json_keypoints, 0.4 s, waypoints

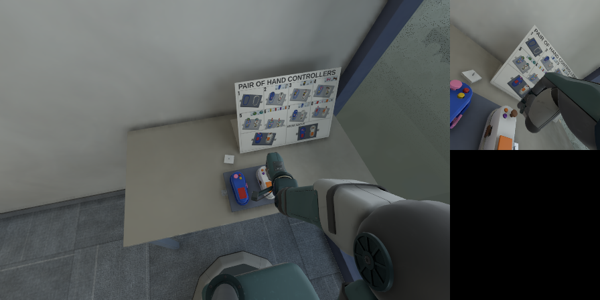R 181 507 94, 9 31 -95, 24 91 32, 0, tips 21 44 80, 18 47 124, 6 44 74. Base. Head 77 60. Camera -45 237 764, 11 48 -87, 98 -22 0
{"arm": {"points": [171.0, 469.3, 207.2, 178.8, 497.6, 90.4, 183.7, 515.8, 96.8], "thumb": [20.8, 43.8, 80.4], "index": [17.7, 47.2, 124.4], "middle": [6.3, 44.0, 74.1]}, "base": [0.0, 0.0, 0.000], "head": [1.349, 1.051]}

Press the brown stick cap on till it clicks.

{"arm": {"points": [175.2, 466.8, 175.6, 183.5, 495.1, 58.9, 188.5, 513.4, 65.4], "thumb": [21.1, 43.9, 80.5], "index": [17.3, 48.0, 124.3], "middle": [6.4, 43.9, 74.0]}, "base": [-0.1, 0.0, 0.000]}
